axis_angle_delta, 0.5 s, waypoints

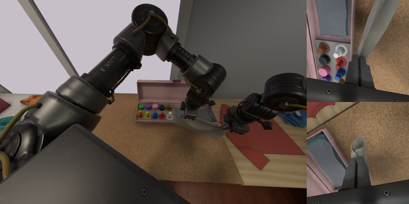R 524 -142 995, 15 8 -98, -95 -25 -17, 2. L 496 53 998, 19 10 -98, -93 -30 -22, 2. Base. Head 30 47. Camera 119 38 1462, 59 34 -73, 50 -87 0

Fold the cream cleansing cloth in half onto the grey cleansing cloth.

right position: 7.5 1.3 0.4; rotation: 0.12 -0.68 0.72 9.1; gripper: 0.0
left position: 6.0 1.5 0.2; rotation: 0.17 -0.72 0.67 10.0; gripper: 0.0
base: 0.0 0.0 0.0
head: -0.1 0.1
